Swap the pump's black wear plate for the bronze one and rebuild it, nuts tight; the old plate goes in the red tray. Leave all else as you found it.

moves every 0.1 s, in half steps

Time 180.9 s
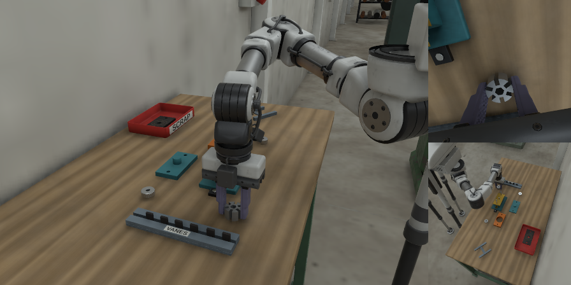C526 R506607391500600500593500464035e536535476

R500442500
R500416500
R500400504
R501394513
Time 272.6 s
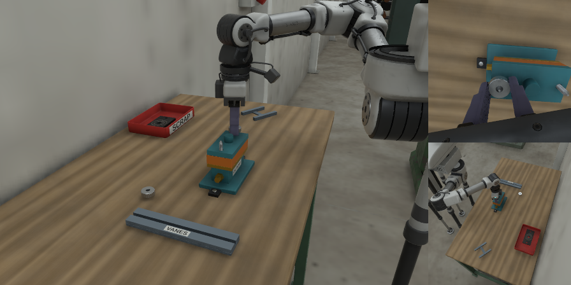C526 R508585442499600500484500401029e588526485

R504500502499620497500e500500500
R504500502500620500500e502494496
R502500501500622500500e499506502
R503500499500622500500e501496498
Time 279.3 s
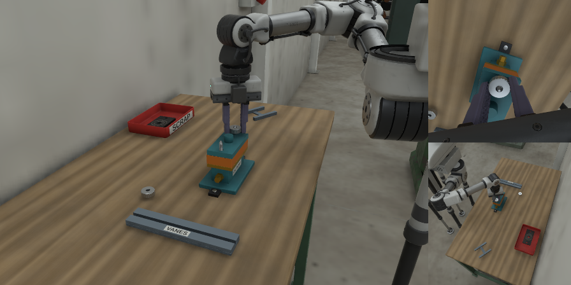C526 R508585442500600500600500507029e588526485

R500500504501622498500e499504502
R503500503501622498500e502492496
R503500503501622498500e499504502
R503500503501622498500e499502502
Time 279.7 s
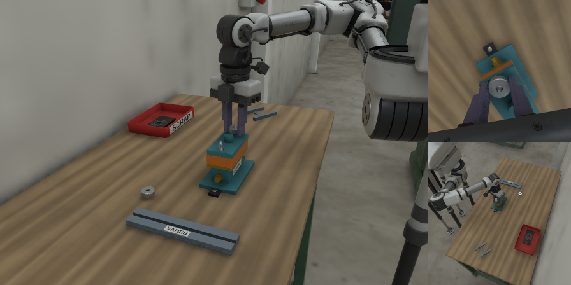C526 R508585442500600500572500430029e588525485

R503500503501622498500e498508504
R503500503501622498500e502498501
R504500502500620500500e503498499
R504500502498620499500e503494497
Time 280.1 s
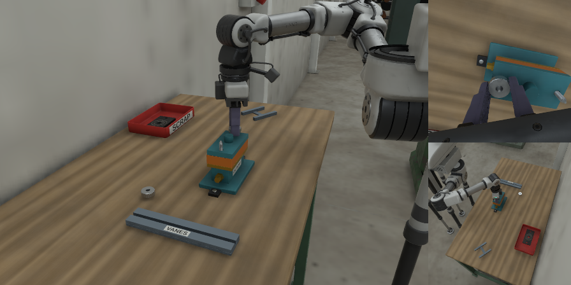C526 R508585442499600500496500400029e588526485

R504500502498622499500e503500499
R504500500499622497500e500500500
R504500500498622499500e500504500
R504500500498622499500e503500499
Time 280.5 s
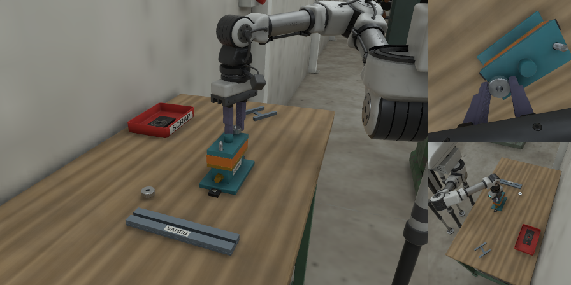C526 R508585442500600500423500436029e588526485

R503500499500622500500e500500500
R503500499500620500500e500500500
R503500499498620499500e501498498
R501500498498620499500e503482493
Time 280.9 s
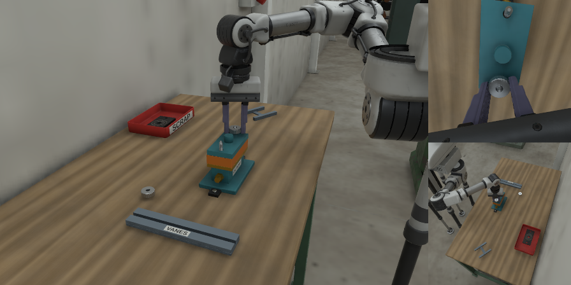C526 R508585442500600500401500514029e589525485

R501500498500596500500
R501500498500552500500
hold
hold
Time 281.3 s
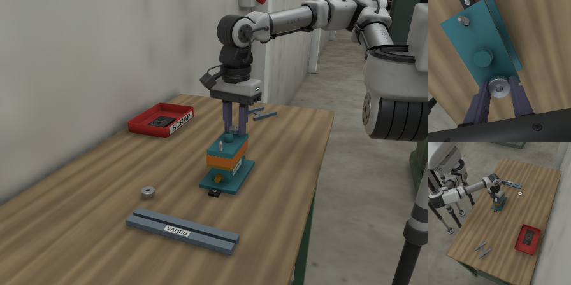C526 R508585442500600500417500555029e589521483

hold
R500500500500498500511
hold
hold
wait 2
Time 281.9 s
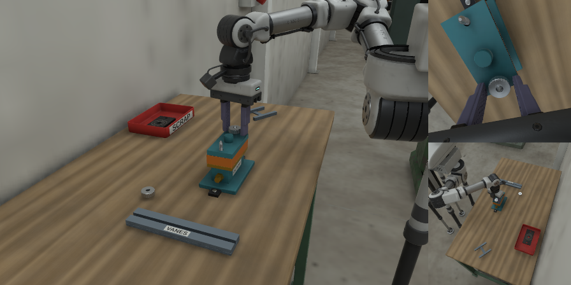C526 R508585442500600500416500555040e589521483

hold
R500500500500476500500
R500500500500432500500
R500500500500398500500
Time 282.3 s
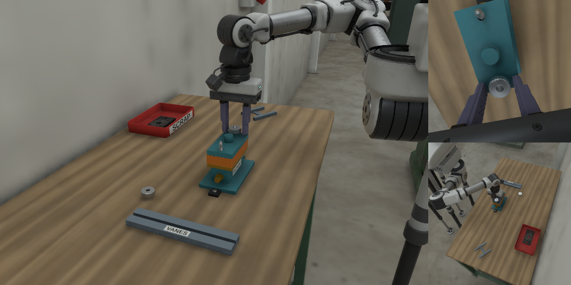C526 R508585442500600500404500528040e589524484

R500500500500384500500e487554518
R500500500500382500500
R500500500500382500500
R500500500500384500500
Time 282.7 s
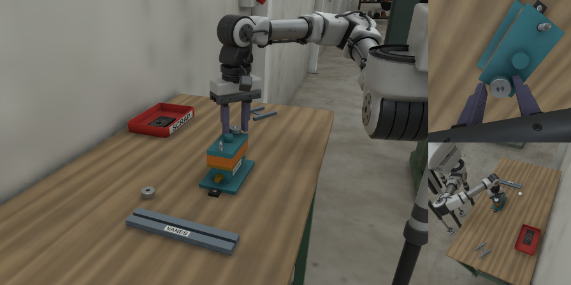C526 R508585442500600500414500449040e587534487

R500500500500384500500
R500500500500382500500e492518503
R500500500500382500500
R500500500500384500500e496504500
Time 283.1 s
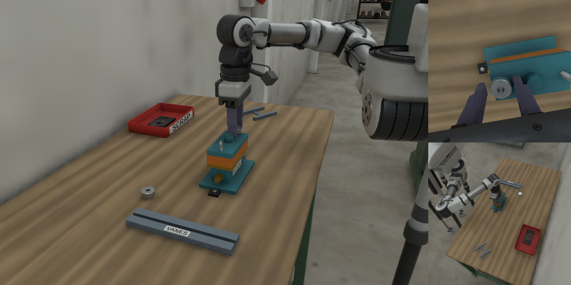C526 R508585442500600500479500402040e585540489

R500500500500384500500e500498500
R500500500500382500500e500498500
R501500498500382500500e503492499
R500500500500382500500
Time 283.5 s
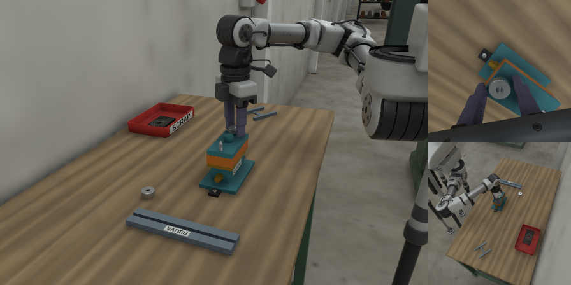C526 R508585442500600500548500412040e585540489

R500500500500384500500e501506503
R500502500500382500500e502502501
R500500500500382500500e504500502
R500500500500382500500e503494499
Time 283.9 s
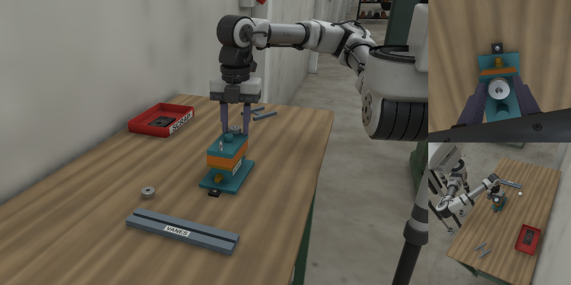C526 R508585442500600500599500486040e585540489

R500500500500384500500
R500500500500384500500e503494499
R500500500498382499500e502500501
R500498500500382500500e504494500
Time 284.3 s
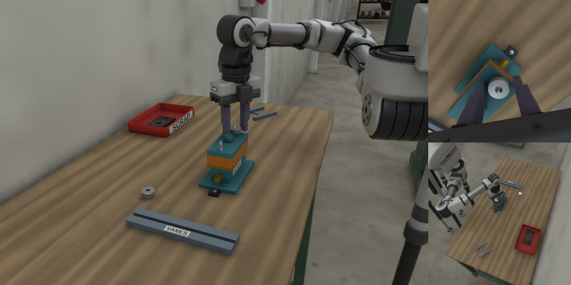C526 R508585442500600500578500562040e585540489

R500500500500382500500e500500500
R500500500500408500500
R500500500500450500500
hold
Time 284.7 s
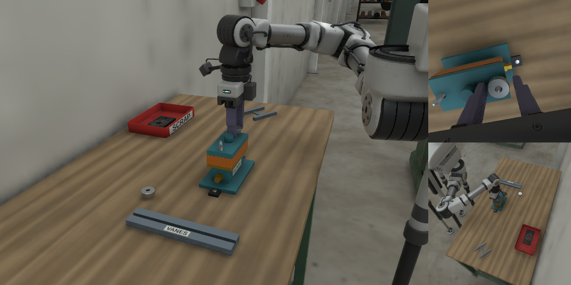C526 R508585442500600500537500593040e585541489

hold
R500500500500502500460
hold
hold
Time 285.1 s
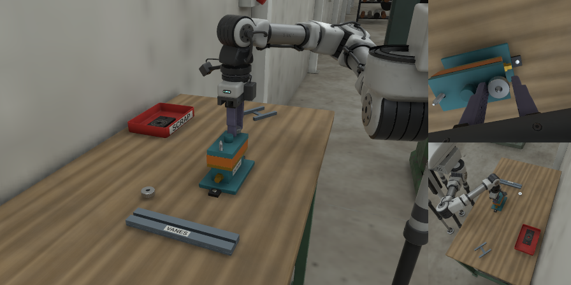C526 R508585442500600500536500593030e585541489

hold
hold
hold
R501500503500524500500
R501500503500568500500
